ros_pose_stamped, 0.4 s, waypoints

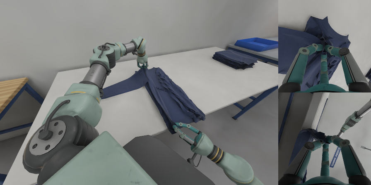R 376 56 47, 6 100 0, 12 -1 99, 0, tips 0 -4 148, 12 5 147, -4 6 149. L 692 520 92, 41 17 -89, 77 47 44, 6, tips 0 8 146, 10 -7 146, -9 -8 146. Base. Head 41 43. Camera 89 55 488, 55 47 -68, 65 -76 0
right_pose: {position: {x: 0.3759, y: 0.0561, z: 0.0473}, orientation: {x: -0.063, y: -0.704, z: -0.707, w: 0.023}}
right_gripper: {position: 0.0000}
right_thumb: {thumb_x: 0.0000, thumb_y: -0.0036, thumb_z: 0.1482}
right_index: {index_x: 0.0124, index_y: 0.0052, index_z: 0.1471}
right_middle: {middle_x: -0.0036, middle_y: 0.0059, middle_z: 0.1492}
left_pose: {position: {x: 0.6921, y: 0.5199, z: 0.0920}, orientation: {x: 0.483, y: 0.845, z: 0.182, w: 0.141}}
left_gripper: {position: 0.0059}
left_thumb: {thumb_x: 0.0000, thumb_y: 0.0082, thumb_z: 0.1459}
left_index: {index_x: 0.0103, index_y: -0.0069, index_z: 0.1459}
left_middle: {middle_x: -0.0093, middle_y: -0.0080, middle_z: 0.1458}
base: {forward: 0.0000, left: 0.0000, turn_left: 0.000}
head: {pan: 0.707, tilt: 0.750}

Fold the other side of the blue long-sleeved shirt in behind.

right_pose: {position: {x: 0.3759, y: 0.0550, z: 0.0461}, orientation: {x: -0.072, y: -0.704, z: -0.706, w: 0.032}}
right_gripper: {position: 0.0195}
right_thumb: {thumb_x: 0.0000, thumb_y: 0.0171, thumb_z: 0.1355}
right_index: {index_x: -0.0107, index_y: -0.0063, index_z: 0.1323}
right_middle: {middle_x: 0.0211, middle_y: -0.0124, middle_z: 0.1293}
left_pose: {position: {x: 0.6944, y: 0.5197, z: 0.0891}, orientation: {x: 0.481, y: 0.845, z: 0.186, w: 0.142}}
left_gripper: {position: 0.0002}
left_thumb: {thumb_x: 0.0000, thumb_y: -0.0039, thumb_z: 0.1393}
left_index: {index_x: -0.0052, index_y: 0.0030, index_z: 0.1362}
left_middle: {middle_x: 0.0052, middle_y: 0.0030, middle_z: 0.1363}
base: {forward: 0.0000, left: 0.0003, turn_left: 0.000}
